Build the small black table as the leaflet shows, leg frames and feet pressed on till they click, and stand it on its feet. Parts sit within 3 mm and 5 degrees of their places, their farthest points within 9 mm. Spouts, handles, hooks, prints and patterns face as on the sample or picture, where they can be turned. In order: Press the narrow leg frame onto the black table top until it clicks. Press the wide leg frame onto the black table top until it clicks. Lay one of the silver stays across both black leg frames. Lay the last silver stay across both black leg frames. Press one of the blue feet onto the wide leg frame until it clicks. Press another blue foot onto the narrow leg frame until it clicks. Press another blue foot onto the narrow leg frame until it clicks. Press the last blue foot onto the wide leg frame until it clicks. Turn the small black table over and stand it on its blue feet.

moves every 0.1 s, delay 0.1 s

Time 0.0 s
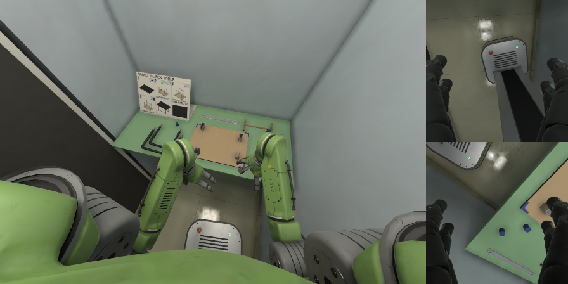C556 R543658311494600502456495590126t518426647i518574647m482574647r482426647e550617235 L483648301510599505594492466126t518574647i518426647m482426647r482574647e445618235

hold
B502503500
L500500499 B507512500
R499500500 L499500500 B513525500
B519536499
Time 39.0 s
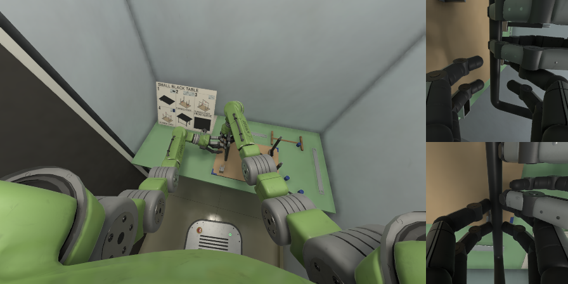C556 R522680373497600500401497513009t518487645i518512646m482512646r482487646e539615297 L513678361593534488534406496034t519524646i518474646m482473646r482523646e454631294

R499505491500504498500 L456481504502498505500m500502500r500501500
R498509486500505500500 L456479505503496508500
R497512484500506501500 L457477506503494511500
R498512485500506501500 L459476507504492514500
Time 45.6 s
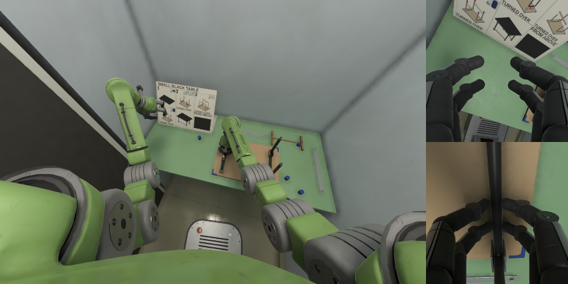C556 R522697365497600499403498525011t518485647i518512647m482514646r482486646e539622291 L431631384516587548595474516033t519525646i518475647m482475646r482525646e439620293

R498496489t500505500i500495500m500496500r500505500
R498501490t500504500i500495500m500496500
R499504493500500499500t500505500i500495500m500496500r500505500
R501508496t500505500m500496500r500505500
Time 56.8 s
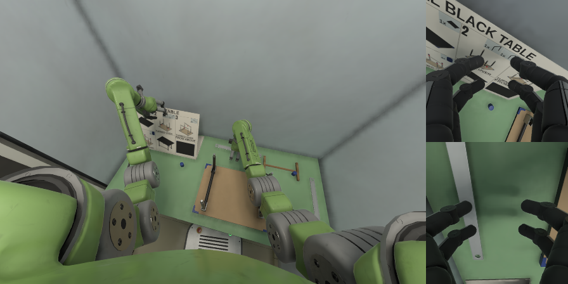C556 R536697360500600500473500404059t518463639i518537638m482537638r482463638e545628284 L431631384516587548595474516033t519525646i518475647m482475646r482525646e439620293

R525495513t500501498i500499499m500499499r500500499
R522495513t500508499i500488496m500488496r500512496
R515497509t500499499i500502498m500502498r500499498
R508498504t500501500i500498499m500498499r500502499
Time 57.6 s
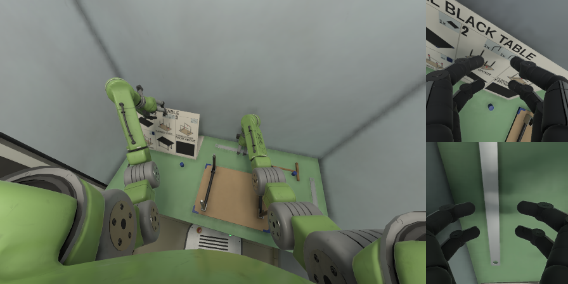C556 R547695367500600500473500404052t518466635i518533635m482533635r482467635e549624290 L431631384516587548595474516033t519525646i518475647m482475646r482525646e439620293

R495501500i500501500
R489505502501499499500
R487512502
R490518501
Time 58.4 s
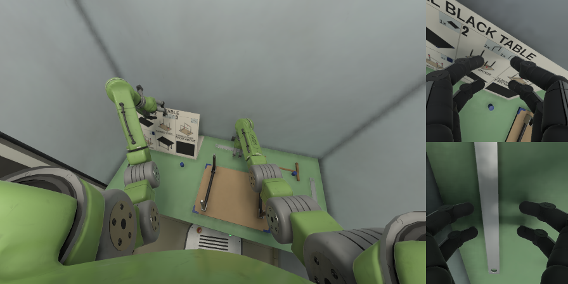C556 R542704368501600500473501404054t518465635i518535635m482535635r482465635e547623293 L431631384516587548595474516033t519525646i518475647m482475646r482525646e439620293

R501503498
hold
hold
hold
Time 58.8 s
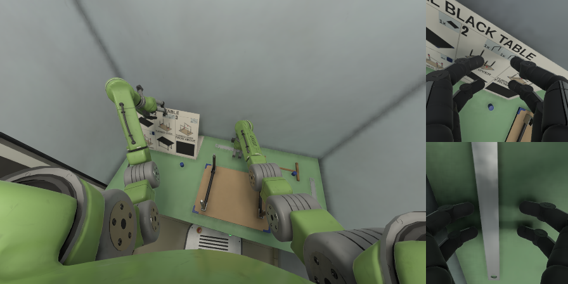C556 R542706369501600501473501404054t518465635i518535635m482535635r482465635e547623293 L431631384516587548595474516033t519525646i518475647m482475646r482525646e439620293

hold
R501499499
hold
R500498499
R500498499
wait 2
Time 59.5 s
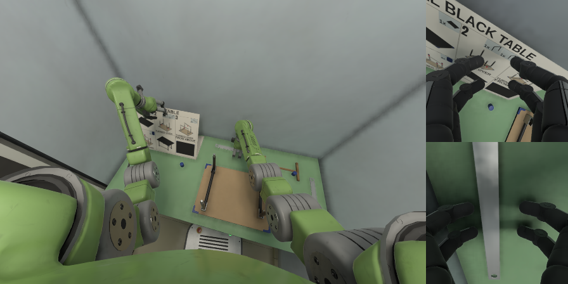C556 R542706369501600501473501404054t518465635i518535635m482535635r482465635e546623294 L431631384516587548595474516033t519525646i518475647m482475646r482525646e439620293

R501502498t500505496i500495496m500495496r500505496
R500504497
R500503497
R500501498i500497499m500497499r500503499
Ri500494500m500495500r500505500
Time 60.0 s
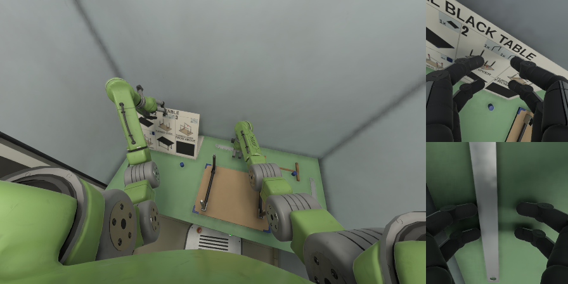C556 R541708368501600501473501404045t518470631i518530631m482530631r482470631e546623293 L431631384516587548595474516033t519525646i518475647m482475646r482525646e439620293

Rt500501500m500495500r500505500
R501500499t500502500i500495500m500495500r500499500
Rt500506500i500495500m500495500
Ri500495500m500495500
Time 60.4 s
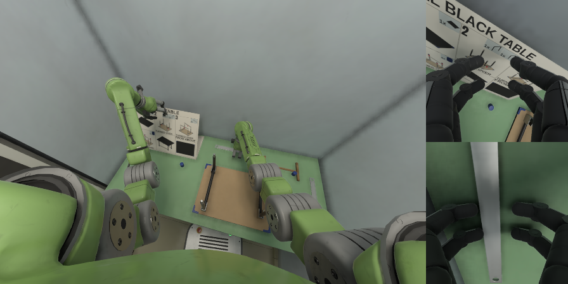C556 R541708368501600501473501404038t518471631i518525631m482525631r482474631e546623294 L431631384516587548595474516033t519525646i518475647m482475646r482525646e439620293

Rt500504500i500495500m500495500
Rt500503500i500495500m500495500
Rt500503500i500495500m500495500
Rt500504500i500495500m500495500
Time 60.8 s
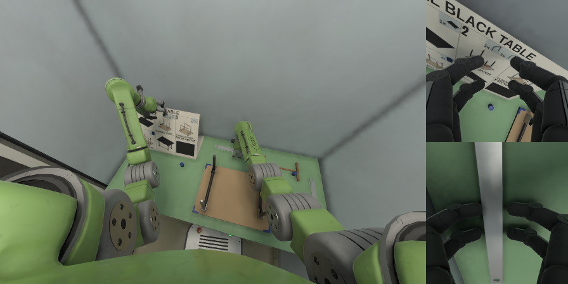C556 R541708368501600501473501404027t518476631i518519631m482520631r482471631e546623294 L431631384516587548595474516033t519525646i518475647m482475646r482525646e439620293

Ri500495500m500495500
Rt500504500i500494500m500495500
Rt500499499i500499499m500499499r500501499
Rt500503497i500495496m500495497r500506498
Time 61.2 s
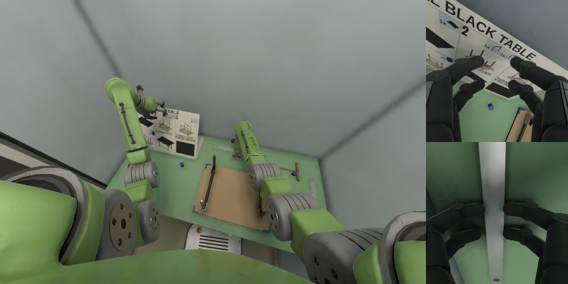C556 R541708368501600501473501404020t518479631i518515632m482515631r482471631e546623294 L431631384516587548595474516033t519525646i518475647m482475646r482525646e439620293

Ri500495496
Rt500504498i500494497r500506498
Rt500505499r500504499
Ri500494498m500496499
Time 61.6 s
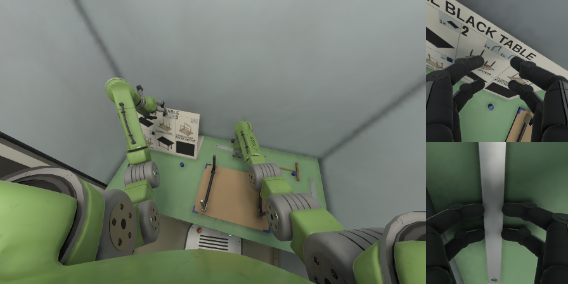C556 R541708368501600501473501404019t518478630i518514630m482513630r482476629e546623294 L431631384516587548595474516033t519525646i518475647m482475646r482525646e439620293

Rt500506498i500493497m500495498r500503500
Ri500492496m500494497r500503499
R500497498t500507497i500491496m500493497r500504499
R500494498i500490495m500493496r500505498
R500486499t500508496m500492496r500506497
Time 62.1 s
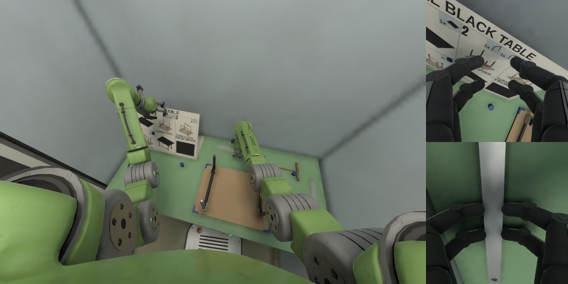C556 R541707368501600501473501404019t518479631i518513631m482512630r482477629e546623293 L431631384516587548595474516033t519525646i518475647m482475646r482525646e439620293

R500478498500501501500t500509495i500489494m500491495r500507496
R498468496499502501500
R495460493498503501500i500488493m500490495r500508496
R493453491498503502500
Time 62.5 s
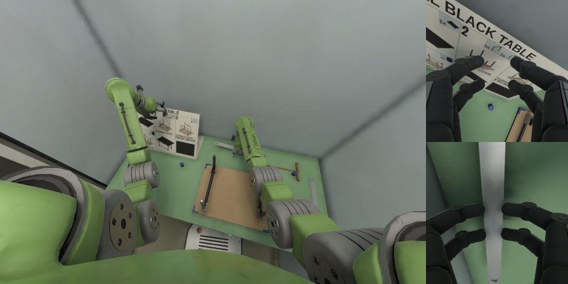C556 R541697367500600500471500404019t518479631i518513631m482513630r482477629e547624291 L431631384516587548595474516033t519525646i518475647m482475646r482525646e439620293

R491450490498504502500
R491447490
R491446490499503500500
R492446490
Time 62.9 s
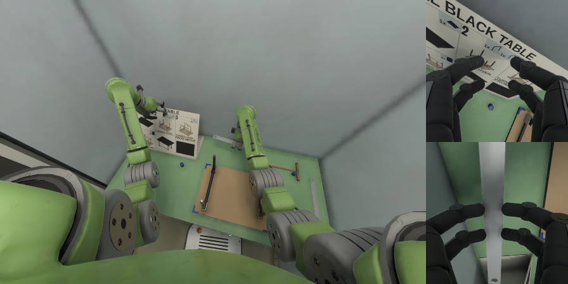C556 R537676364498600499467499406019t518479631i518513631m482513630r482477629e546622288 L431631384516587548595474516033t519525646i518475647m482475646r482525646e439620293

R493447491499502500500
R495452493500501499500
R495457494
R496469495500500499500
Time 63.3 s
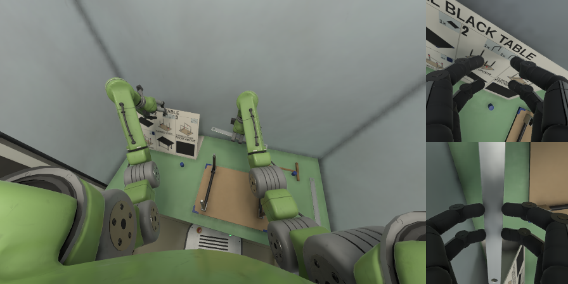C556 R534655361499600501465500406019t518479631i518513631m482513630r482477629e544615287 L431631384516587548595474516033t519525646i518475647m482475646r482525646e439620293

R498481496
R499491498e499491502
R500497499500500500500e500495502
Re500498502
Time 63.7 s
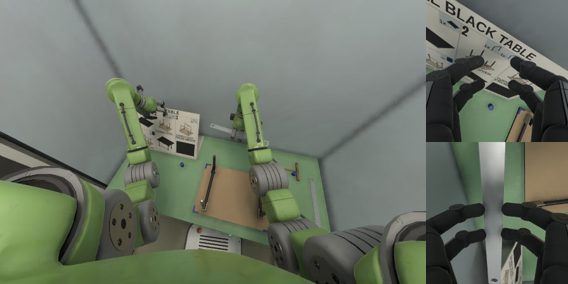C556 R533648360500600500465501406019t518479631i518513631m482513630r482477629e543609287 L431631384516587548595474516033t519525646i518475647m482475646r482525646e439620293

hold
B499500500
B492498500
B477495500
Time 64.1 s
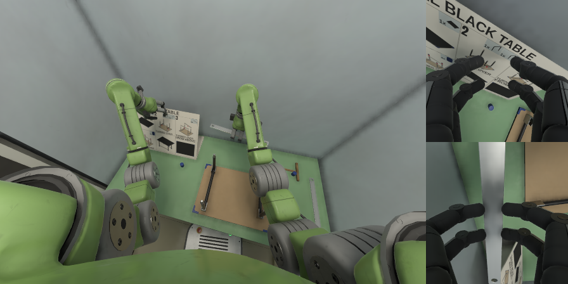C556 R533649360500600500465500406019t518479631i518513631m482513630r482477629e543609286 L431632384516587548595474516033t519525646i518475647m482475646r482525646e439621293

B462493500
B451491499
Rm500491495r500509495 B446489499
B446489500
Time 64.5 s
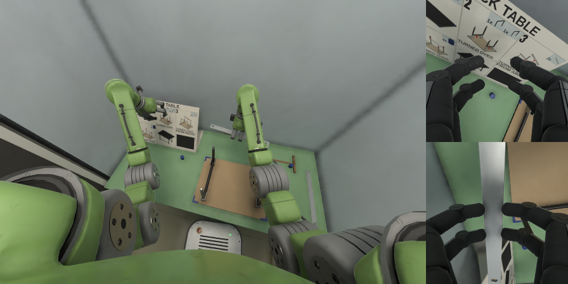C557 R533649358500600500465500406019t518479631i518513631m482513630r482477629e543609287 L431632382516587548595474516033t519525646i518475647m482475646r482525646e439621293

B454491500
B467494500
B483496500
hold
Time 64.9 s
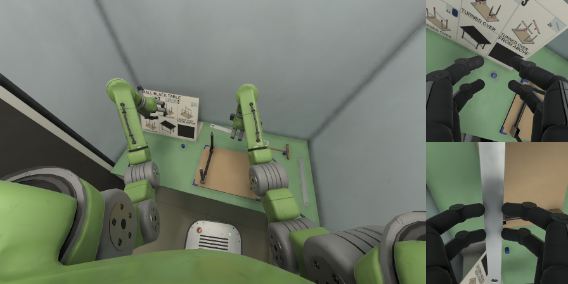C556 R533648362500600501465501406019t518479631i518513631m482513630r482477629e543610292 L431631386516586548595474516033t519525646i518475647m482475646r482525646e439621298

hold
hold
hold
hold
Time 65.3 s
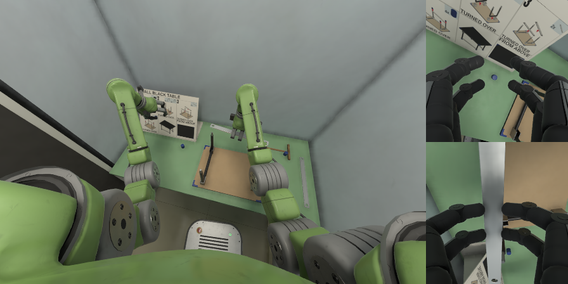C557 R533649359500600500465500406019t518479631i518513631m482513630r482477629e543609285 L431633384516587547595474516033t519525646i518475647m482475646r482525646e439620291

hold
hold
hold
hold
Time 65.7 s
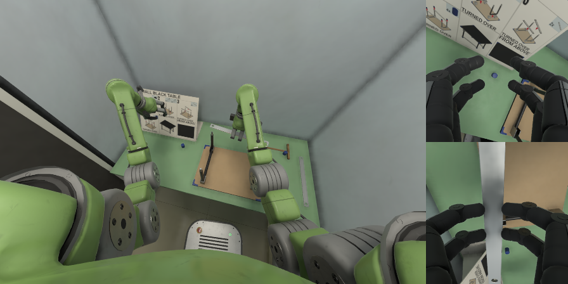C556 R533648360500600501465501406019t518479631i518513631m482513630r482477629e543610288 L431631385516586548595474516033t519525646i518475647m482475646r482525646e439621294

Ri500488494m500491496
hold
R501500497
R501502496
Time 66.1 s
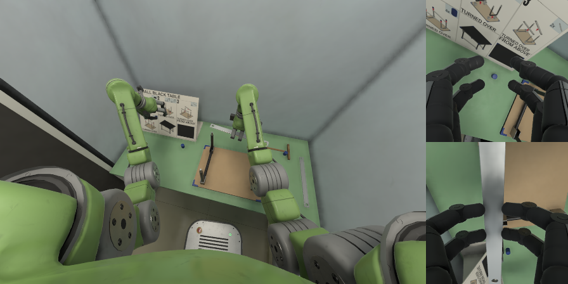C556 R533649360500600500465500406019t518479631i518514631m482513631r482478628e543609286 L431632384516587547595474516033t519525646i518475647m482475646r482525646e439621292

R501506497e500501501
R501509499e501501501
R501509500e501502502
R501507499e501503502
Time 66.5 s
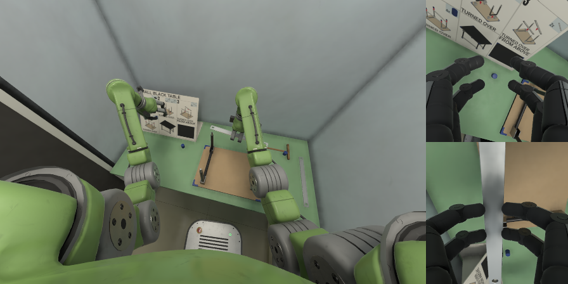C556 R533652360500600500465500406019t518479631i518514632m482513631r482478628e543611286 L431632384516586548595474516033t519525646i518475647m482475646r482525646e439621293

R501503499500501501500
hold
R501498498500500500500
hold
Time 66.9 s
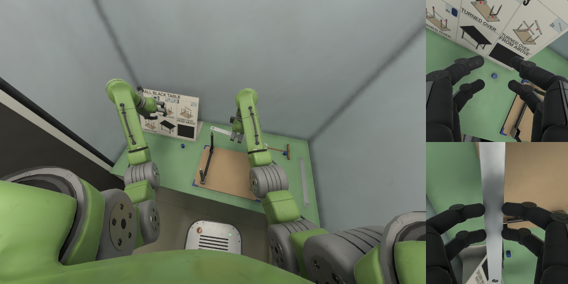C556 R533653360500600500464500407019t518479631i518514632m482513631r482478628e544611286 L431632384516587548595474516033t519525646i518475647m482475646r482525646e439621293

hold
R500502497499499500500
R499505495498498499500
R498508494498497499500i500487492
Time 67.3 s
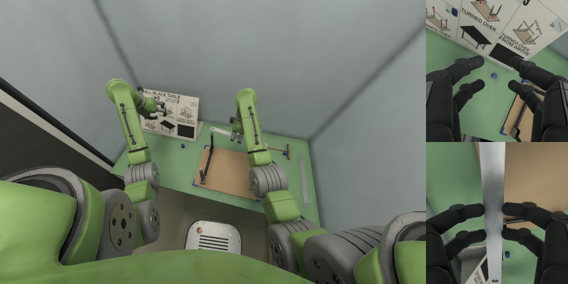C556 R533654359500600499465499406019t518479631i518514632m482513631r482478628e544611286 L431632384516587548595474516033t519525646i518475647m482475646r482525646e439621293

R498509494498497500500
R499508496
R501508498
R501509499
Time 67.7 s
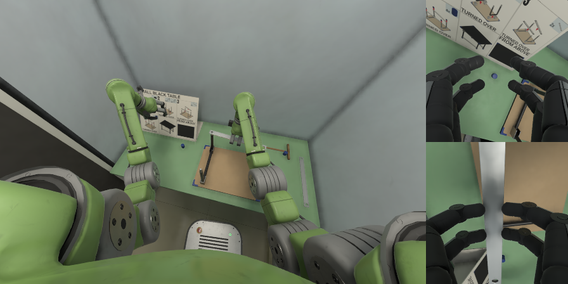C556 R532658358501600497468497405019t518479631i518514632m482513631r482478628e543612285 L431632384516587548595474516033t519525646i518475647m482475646r482525646e439621293

R501511499
R501510498500500499500
R501508497t500507497i500497498m500488493r500507498
R500504498
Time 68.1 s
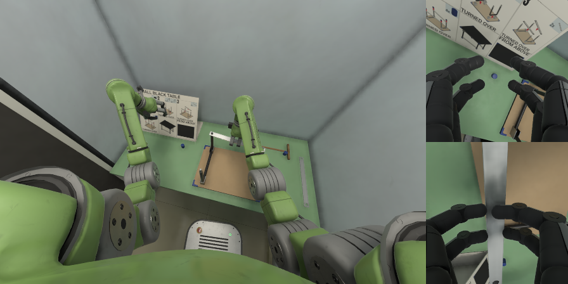C556 R532662358501600496468497405004t518481629i518502624m482515632r482480627e543615285 L431632384516587548595474516033t519525646i518475647m482475646r482525646e439621293

hold
Rt500505498i500501501m500486491
hold
Rt500504498m500490494r500504498
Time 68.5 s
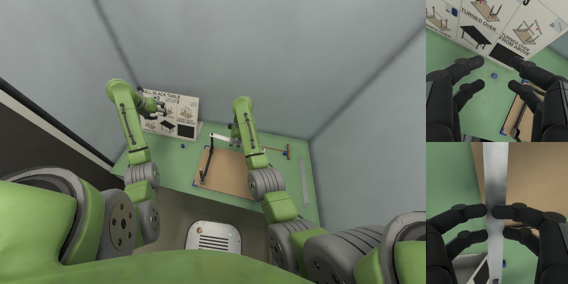C556 R532663358502600496468497405005t519482630i518502625m482515632r482480628e543615285 L431632384516587548595474516033t519525646i518475647m482475646r482525646e439621293

Rt500501500i500500499m500497499r500501500
Rt500499500i500500499m500501500r500499500
Rt500498500i500501500m500502500
Rt500498500i500502500m500503500r500498500
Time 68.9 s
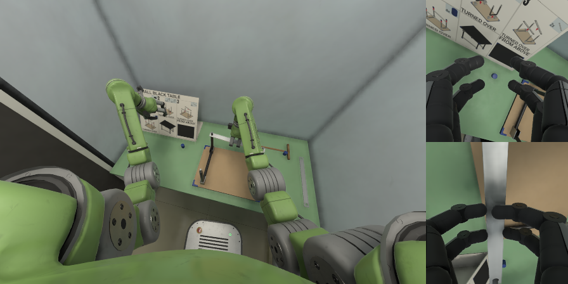C556 R532663358501600496468497405005t519481630i518502624m482515632r482480628e543615285 L431632384516587548595474516033t519525646i518475647m482475646r482525646e439621293

Rt500496500i500508502m500507500r500495501
R501498498t500492501i500521505m500512499r500489505
R501495498t500494501i500520505m500510499r500490503
R501490499i500516504m500506499r500494501
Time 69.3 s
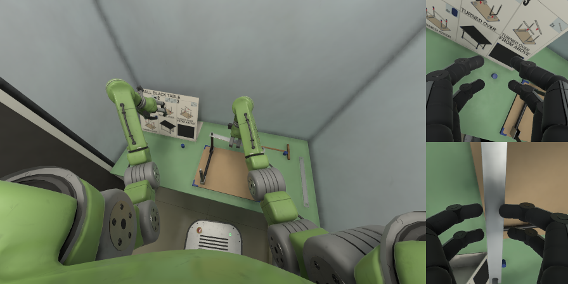C556 R532663358501600496468497405024t519475630i518515628m482524632r482472631e543615285 L431632384516587548595474516033t519525646i518475647m482475646r482525646e439621293

R501484499r500500499
R501482499i500504501r500502499
R501484498r500504500
R501488498
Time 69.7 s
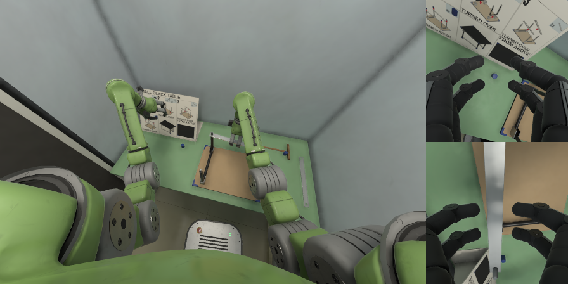C556 R532656358501600497468497405037t519473631i518526630m482527631r482470630e543612285 L431632384516587548595474516033t519525646i518475647m482475646r482525646e439621293

hold
hold
R501499499
hold
B499499500
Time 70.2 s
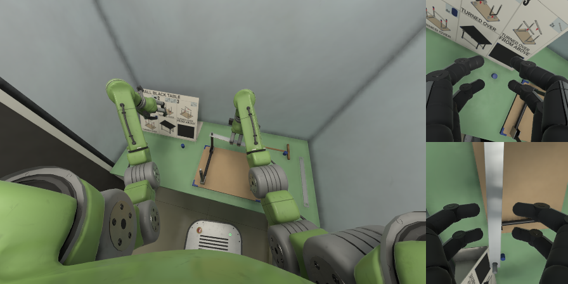C556 R532654358501600497468497405038t519473631i518526630m482527631r482473631e543610286 L431632384516587548595474516033t519525646i518475647m482475646r482525646e439621293

B498490500
B497476500
B495461500
B493451500
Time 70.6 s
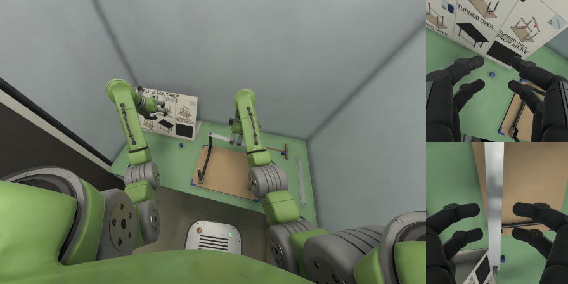C556 R534654357502600496468497405038t519473631i518526630m482527631r482473631e545610285 L433633384516586547595473516033t519525646i518475647m482475646r482525646e441621293

B493446500
B493448500
B494455500
B495467500
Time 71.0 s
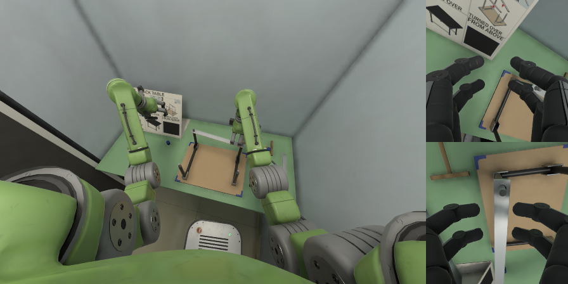C556 R532654358501600497468497405038t519473631i518526630m482527631r482473631e538611287 L430631384515587548595474516033t519525646i518475647m482475646r482525646e434621294

R492499501 B498483500
hold
hold
hold
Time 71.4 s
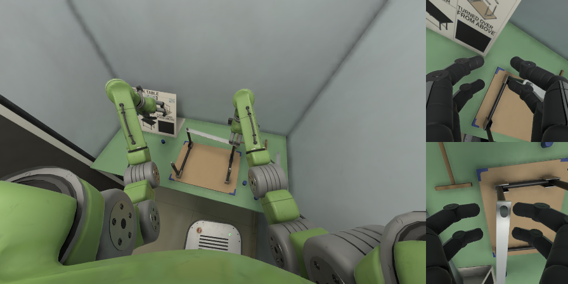C556 R531654358501600497468497405038t519473631i518526630m482527631r482473631e541610286 L430632385515587548595474516033t519525646i518475647m482475646r482525646e438621293

hold
hold
hold
hold
